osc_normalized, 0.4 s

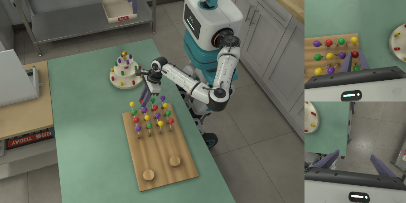R 370 -420 232, 0 0 -100, 0 -100 0, 128. L 490 251 96, 34 1 -94, 2 -100 0, 25. Base. Camera 676 1048 1148, -18 -59 -79, -96 29 0

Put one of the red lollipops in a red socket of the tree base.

[0.000, 0.000, 0.000, 0.000, 0.000, 0.000, -1.00, 0.000, 0.000, 0.168, 0.000, 0.000, 0.000, 0.70, 0.000, 0.000, 0.000]
